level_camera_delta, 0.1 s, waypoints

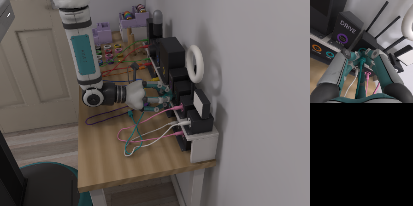R 30 537 754, 95 22 21, 14 31 -94, 9, tips 0 -13 145, 14 -4 146, 7 11 145, -7 8 143, -10 -3 144. Base. Camera 682, -1 60 80, 100 2 0

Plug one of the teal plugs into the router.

R506500502500500500505t500522485i468510475m482474476r517478479l529509477
